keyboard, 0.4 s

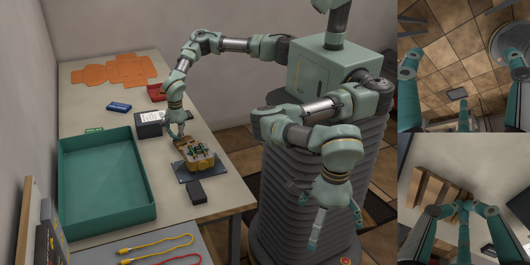R -122 867 1272, 0 100 0, -44 0 90, 0, tips 0 -9 146, 6 4 146, -6 4 146. L 281 686 614, 0 100 0, -43 0 90, 142, tips 0 82 147, 71 -41 147, -71 -41 147. Base. Camera 903, -2 55 83, 100 4 0

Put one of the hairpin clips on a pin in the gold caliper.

R> d1 r28 w1 thumb 0 1 -1 index 0 -1 -1 middle 0 0 -1
